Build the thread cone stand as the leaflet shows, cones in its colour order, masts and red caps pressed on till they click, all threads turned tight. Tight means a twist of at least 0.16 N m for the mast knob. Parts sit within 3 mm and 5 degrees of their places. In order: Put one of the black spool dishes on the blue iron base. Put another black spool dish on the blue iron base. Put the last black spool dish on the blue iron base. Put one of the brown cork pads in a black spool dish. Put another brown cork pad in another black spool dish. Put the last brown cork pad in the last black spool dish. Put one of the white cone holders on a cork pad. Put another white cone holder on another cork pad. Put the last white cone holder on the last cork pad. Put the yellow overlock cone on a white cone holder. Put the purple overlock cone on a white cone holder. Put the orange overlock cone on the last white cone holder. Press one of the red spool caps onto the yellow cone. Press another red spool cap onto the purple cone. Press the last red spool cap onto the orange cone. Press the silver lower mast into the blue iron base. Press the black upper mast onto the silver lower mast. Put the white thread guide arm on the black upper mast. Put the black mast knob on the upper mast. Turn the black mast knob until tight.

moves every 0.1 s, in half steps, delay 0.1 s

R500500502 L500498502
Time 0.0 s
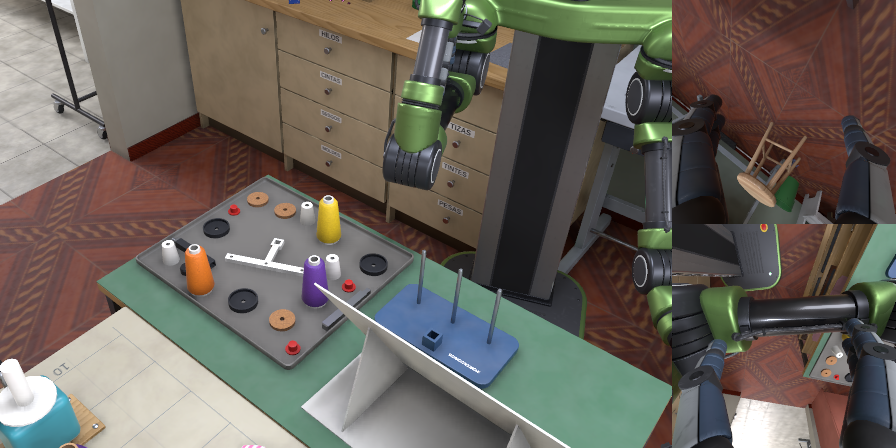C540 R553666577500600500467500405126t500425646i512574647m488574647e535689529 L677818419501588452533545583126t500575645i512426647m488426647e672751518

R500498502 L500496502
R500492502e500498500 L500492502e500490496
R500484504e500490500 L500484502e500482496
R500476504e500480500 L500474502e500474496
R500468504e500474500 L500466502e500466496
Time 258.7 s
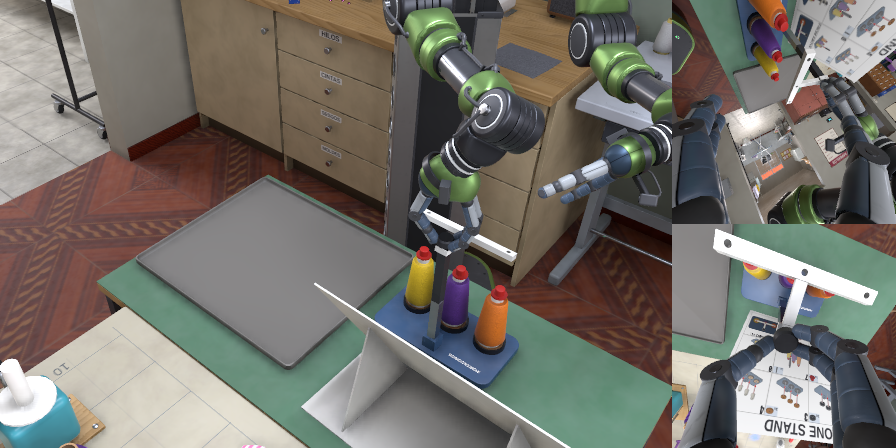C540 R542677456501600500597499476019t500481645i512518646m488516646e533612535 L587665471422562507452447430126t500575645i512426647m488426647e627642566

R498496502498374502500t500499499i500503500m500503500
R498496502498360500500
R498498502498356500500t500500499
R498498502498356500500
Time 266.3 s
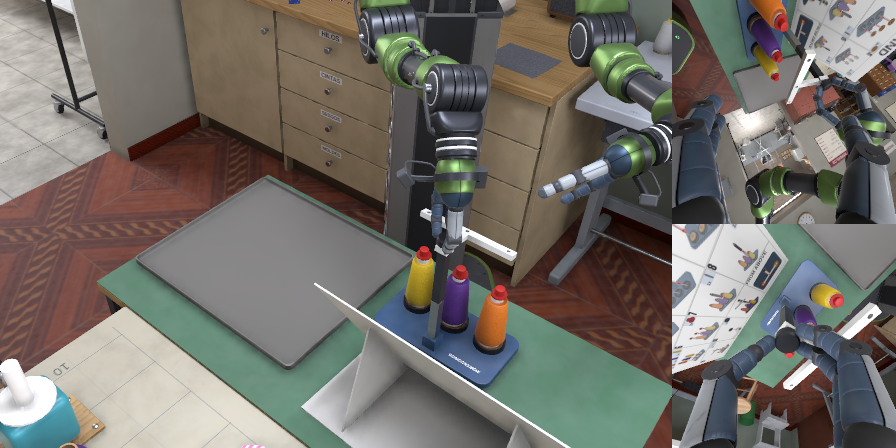C540 R542677455499600500496500600018t500484644i512518646m488519646e522636556 L587665471422562507452447430126t500575645i512426647m488426647e627642566

hold
R498496504498510498500t500520491i500482494m500481493
R498496504498532498500t500520490i500482493
R498498504500562500500t500521490
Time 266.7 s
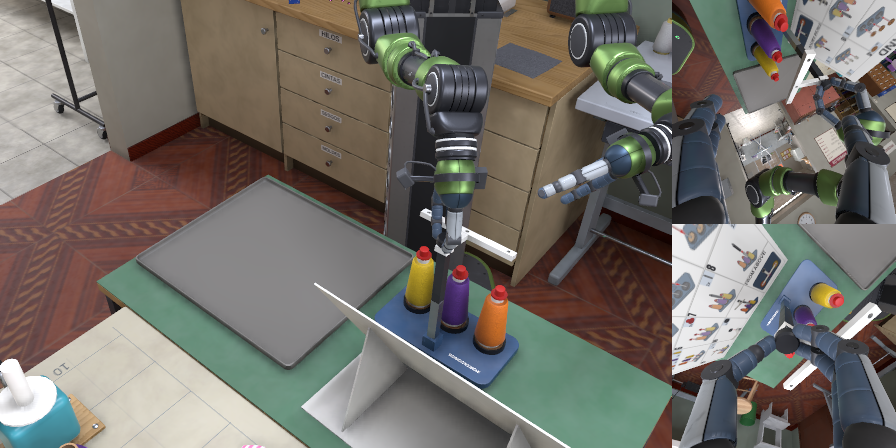C540 R542677456500600500502500600017t500484644i512518646m488518646e522636557 L587665472422562507452447430126t500575645i512426647m488426647e627642566

R498498504500592500500i500481493m500481493
R498498504500614500500t500522489m500480492
R498496504498624502500t500524488i500480492m500479492
R498496504498630502500t500526485i500478490m500477490
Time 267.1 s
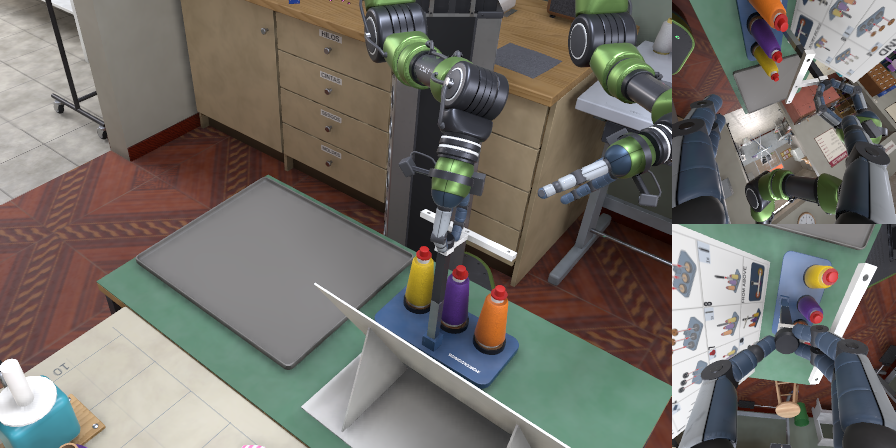C540 R542677456501600501563499578016t500484644i512517646m488517646e526633553 L587665471422562507452447430126t500575645i512426647m488426647e627642566

R498496504498630502500t500527485i500477490
R498496504500630502500
R498496504500630502500
R498496504500624502500
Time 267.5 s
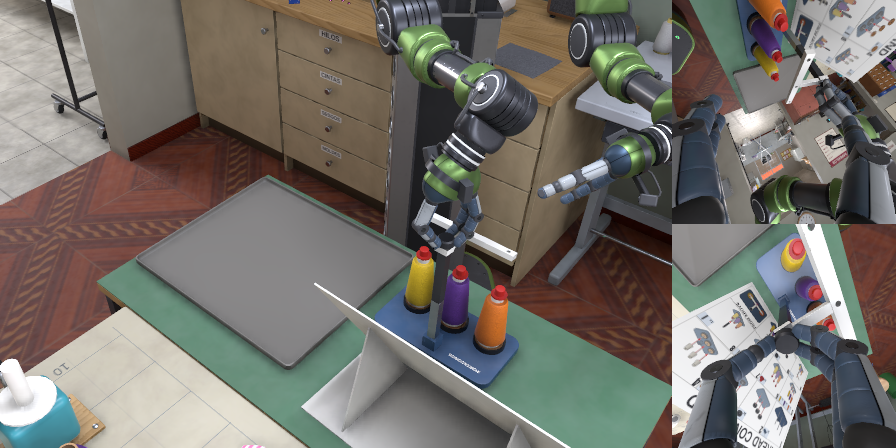C540 R541677456501600500597499525016t500484644i512517646m488517646e531623543 L587665472422562507452447430126t500575645i512426647m488426647e627642566

R498496504500612502500
R500496504500586502500
R500496504502552502500
hold
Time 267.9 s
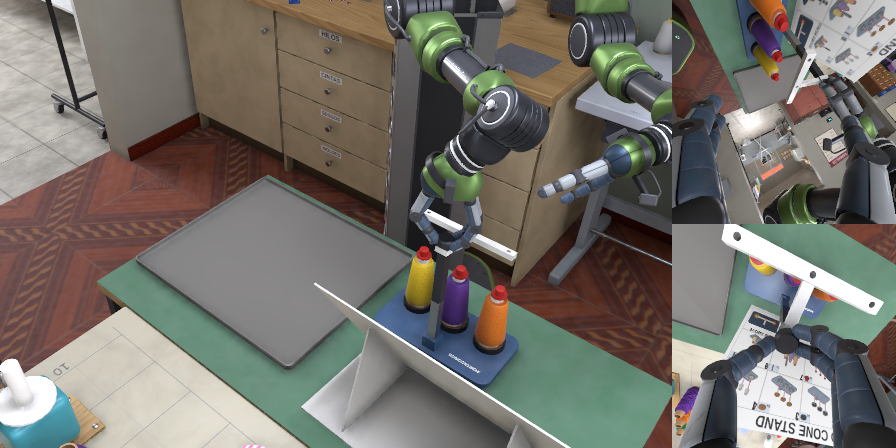C540 R541677456500600499596500472016t500484644i512517646m488517646e533612534 L587665472422562507452447430126t500575645i512426647m488426647e627642566

hold
hold
hold
R500496502500498500500t500515493i500487495m500487495
R500496502500488500500t500501500i500499500m500499500
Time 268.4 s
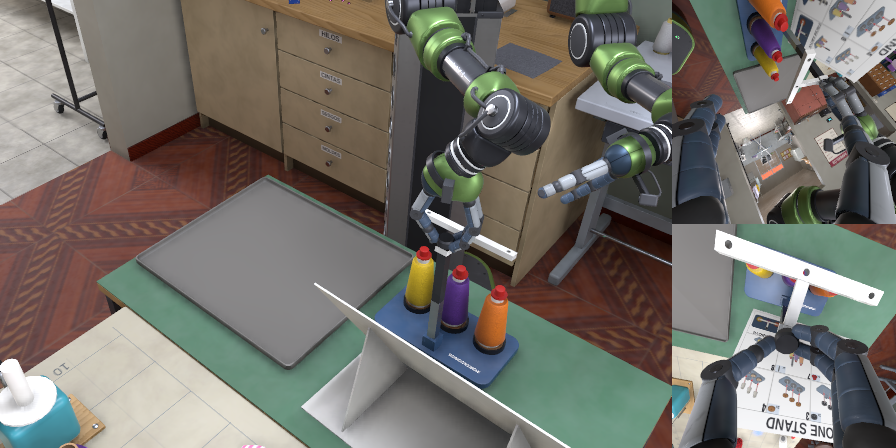C540 R541677456500600500595500469017t500483644i512517646m488517646e533611533 L587665472422562507452447430126t500575645i512426647m488426647e627642566

R500496502500450498500t500499500i500501500m500501500
R500498502500406498500t500498500i500503500m500503500
R500498502500372500500t500499499i500503500m500503500
R498498502500360502500
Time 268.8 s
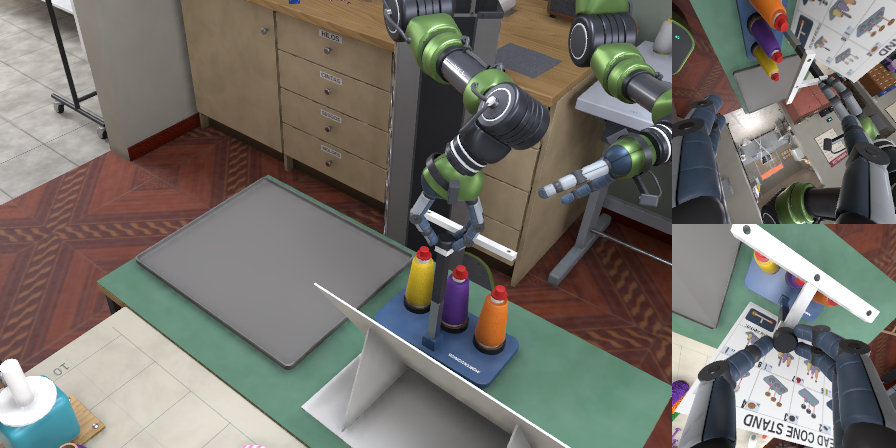C540 R542677456501600500598499519024t500479644i512520646m488520646e532619540 L587665471422562507452447430126t500575645i512426647m488426647e627642566

R498498502498356502500
R498498502498356500500
R498498502498356500500
R498498502498360500500
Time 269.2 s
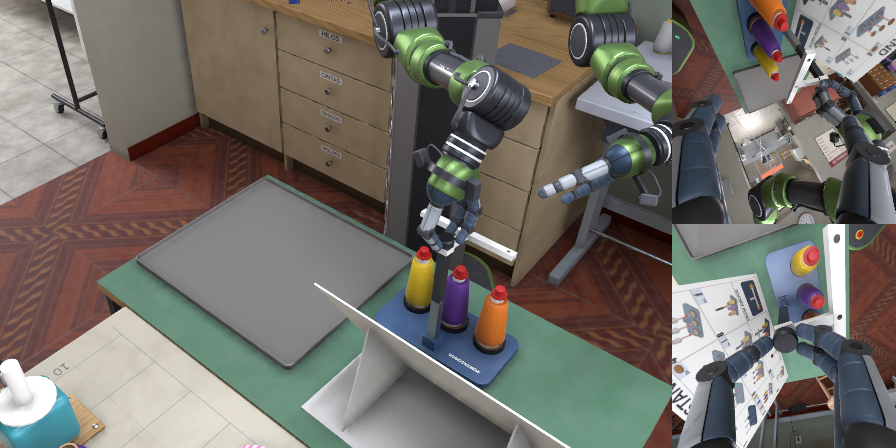C540 R542677456500600501553499585024t500480644i512521646m488521646e527631552 L587665472422562507452447430126t500575645i512426647m488426647e627642566

R498498502498372500500
R498498500498392500500
R500498500498430498500
R498498500498464498500
